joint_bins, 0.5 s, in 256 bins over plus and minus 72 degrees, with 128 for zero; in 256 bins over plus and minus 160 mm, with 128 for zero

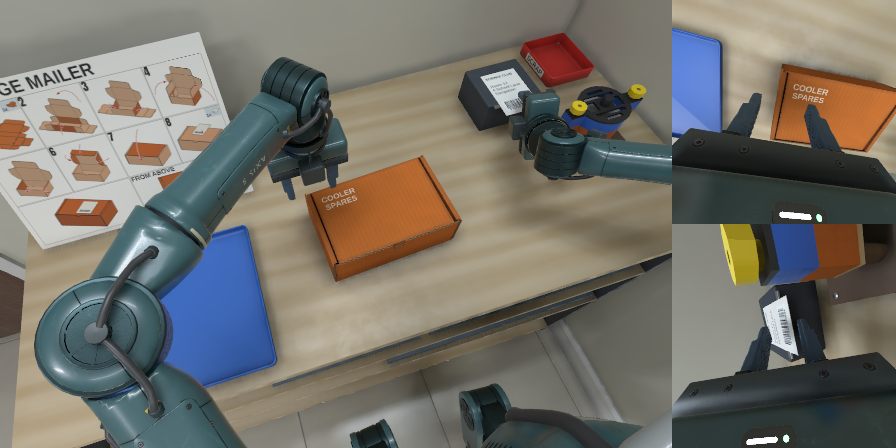R joints 91 50 -105 100 -159 70 -5, 635 -315 88, 82 -36 -45, -48 0 -88, 36. L joints 113 25 -108 76 -71 85 -132, 550 134 151, 6 0 -100, 2 -100 0, 58. Torso joints 301. Base. Camera 196 174 678, 46 -10 -88, -29 -96 -5

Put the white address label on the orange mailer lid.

129 127 127 127 129 127 128 83 128 128 128 128 128 128 128 0 127 128 128 128
